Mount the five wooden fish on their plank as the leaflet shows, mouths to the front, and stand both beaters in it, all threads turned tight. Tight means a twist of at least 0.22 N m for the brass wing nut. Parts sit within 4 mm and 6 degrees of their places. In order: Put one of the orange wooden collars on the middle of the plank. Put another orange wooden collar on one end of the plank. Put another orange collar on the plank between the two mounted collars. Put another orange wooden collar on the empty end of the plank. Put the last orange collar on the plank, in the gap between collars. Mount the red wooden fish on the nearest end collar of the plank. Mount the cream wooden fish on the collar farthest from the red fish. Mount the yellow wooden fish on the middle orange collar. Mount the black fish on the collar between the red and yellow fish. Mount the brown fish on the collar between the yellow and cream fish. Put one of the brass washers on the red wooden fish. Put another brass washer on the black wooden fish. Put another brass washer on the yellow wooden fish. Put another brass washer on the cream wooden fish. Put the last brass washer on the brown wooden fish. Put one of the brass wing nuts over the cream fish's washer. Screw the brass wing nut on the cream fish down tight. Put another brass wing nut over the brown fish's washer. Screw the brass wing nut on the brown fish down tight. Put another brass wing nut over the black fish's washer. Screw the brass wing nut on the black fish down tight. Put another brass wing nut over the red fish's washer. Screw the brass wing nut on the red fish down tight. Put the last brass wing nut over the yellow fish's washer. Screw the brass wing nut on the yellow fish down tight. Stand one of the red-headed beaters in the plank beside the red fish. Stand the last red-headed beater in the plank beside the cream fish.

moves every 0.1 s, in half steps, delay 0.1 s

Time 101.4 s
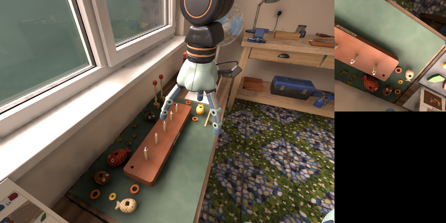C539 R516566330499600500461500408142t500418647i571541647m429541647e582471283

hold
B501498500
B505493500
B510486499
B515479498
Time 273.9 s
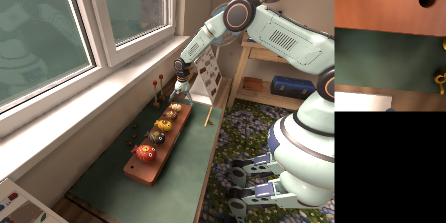C539 R522641452504600502435501576142t500418646i573543646m430541646e566518409

hold
Rt500505500i491494501m506497500
R502500501t500512500i487492501m511494500
R502498501t500512500i488493501m511494500
R500496500t500510500i488493501m510494500
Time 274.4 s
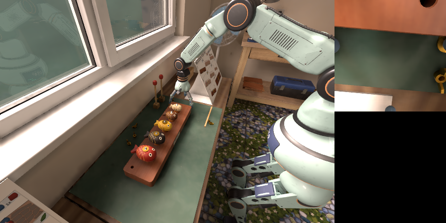C539 R522641452505600502435501576128t500429647i564537646m439535647e566518409

R499494497t500506500i489494500m510494500
R498490499t500505500i490494500m511494500
R498488499t500505500i490494500m510494500
R497486501t500506500i490494500m510494500
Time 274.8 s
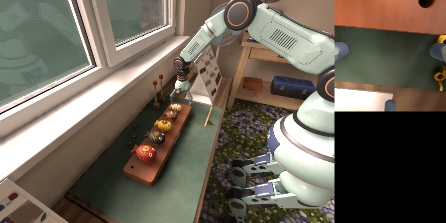C539 R522639452505600502435502576105t500436647i552530647m451529647e566517408

R497484501t500507500i490494500m510494500
R496482499t500508500i490494500m510494498
R494484498t500509500i490494497m510494494
R492484497t500509500i490494493m510494490
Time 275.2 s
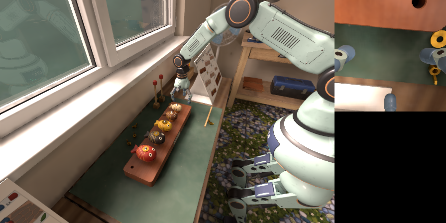C539 R521635452506600502435502576080t500445647i540523646m463522645e566515408

R489486498t500509500i490494489m511494488
R487486498t500510497i489494488m510494491
R487488498t500512492i490494492m508495495
R485490497t500512489i496498496m503498498
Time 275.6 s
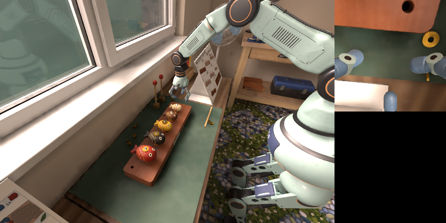C539 R519632451506600502435502576052t500458644i527515633m475514633e566514407

R483492496t500512489i496498499m502499500
R482492498500498500500t500511493
R479492498500496500500t500508497i499500500
R479496496500490500500t500497504i497498499m504498499
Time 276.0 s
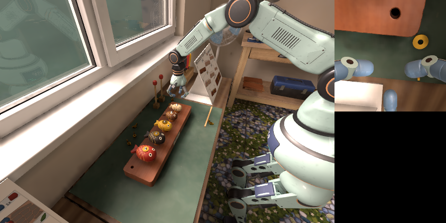C539 R515630451506600502434502575039t500472633i523514632m477513633e565515406

R479498496497484501500t500494503i499499500m501500500
R481500497497482501500t500499498
R479500498499482502500t500504496
R479502496499480502500m499500500
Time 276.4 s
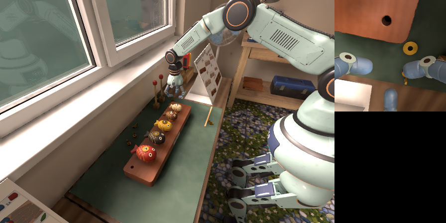C539 R510630450505600502424503565038t500470633i522513632m478513633e563518405

R479504496499480502500t500504499
R481506497499482502500
R481506497499484502500
R482508498499484502500
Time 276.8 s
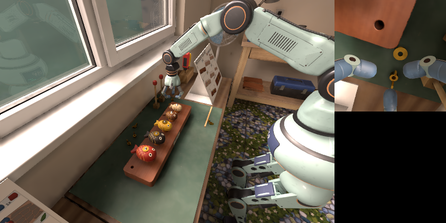C539 R506631449504600501416502554036t500474632i523513632m478513633e561521405

R485510497499484502500
R489512498499486502500
R491510499499488502500
R493510500499488502500
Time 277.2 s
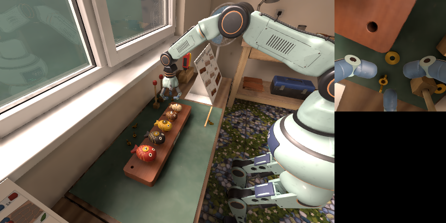C539 R503633449503600501410502544036t500474632i523513632m478513633e560524405

R494512498499488502500
R496514499499488502500
R497514501499488502500
R499510502502492501500
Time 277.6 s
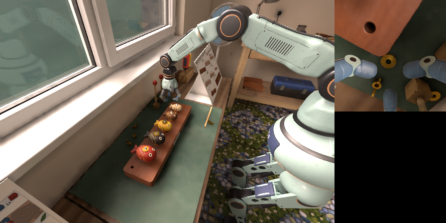C539 R502636448502600500407501536036t500474632i523513632m478513633e559526406

R500508500502496501500
R500506500
R500506500
hold
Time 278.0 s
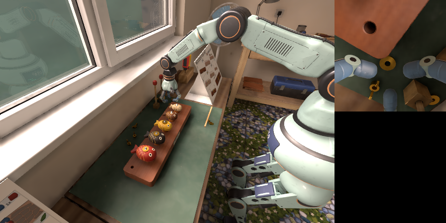C539 R502638449501600501406501534036t500474632i523513632m477513633e559527406

hold
hold
R504516501497484501500
R509532501496472502500
R506540502499480502500
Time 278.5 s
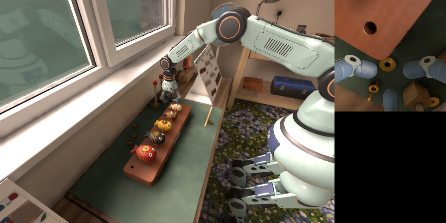C539 R502640448501600500404501526036t500474632i523513632m477513633e559529407

R502536501
R500524500
R500508500
hold
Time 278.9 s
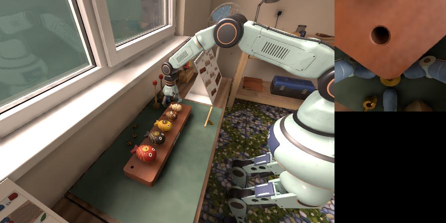C539 R503646449500600500402500521036t500474632i522512632m478512632e558532407

Rt500504501i496498501m504498501
Rt500504500
Rt500504500
Rt500504500i496498500m504498500
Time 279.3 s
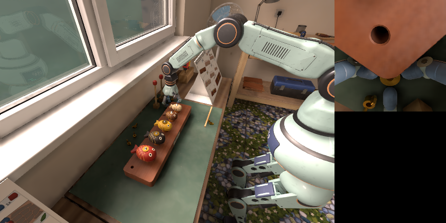C539 R503646449500600500402500521028t500477633i519511633m481511633e558532407

Ri496498500m504498500
Rt500503500i496498500m504498500
Rt500504500i496498500m504498500
Ri496498500m504498500
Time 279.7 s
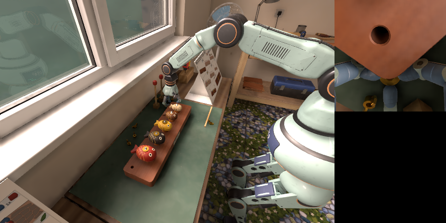C539 R503646449500600500402500521019t500482633i515509633m485509633e558532407

Rt500499500i499500500m501500500
Rt500501498i497498498m503498498
Rt500502498i496497497m504497497
hold
Ri496498498m504498498
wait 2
Rt500501499i498499499m502499499
Rt500499500i500499500m500499500
Rt500498500i502501500m498501500
Rt500496500i504502500m496502500
Rt500492501i508505500m492505500
Ri509506500m491505500
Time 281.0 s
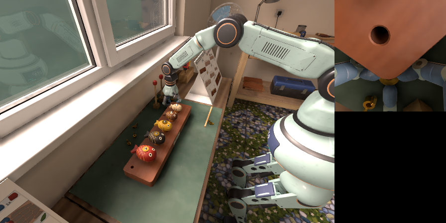C539 R503646449500600500402500521023t500479632i516509632m484509632e558532407

Rt500494501i508505501m492505501
Rt500496501i506504501m494504501
Rm498501501
Rt500497500i501501501m500500501
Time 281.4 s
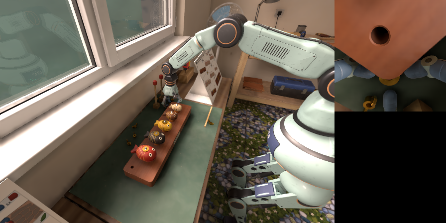C539 R503646449500600500402500521040t500472632i524514632m476514632e558532407

Rt500503500
Rt500506499i496498499m504498499
Rt500508498i494496497m506497497
hold
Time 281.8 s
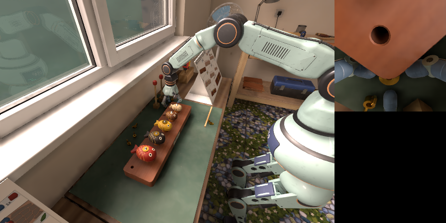C539 R503646449500600500402500521034t500476632i522513631m478513631e558532407

hold
Rt500496502i502501503m497501503
Ri503502503
hold
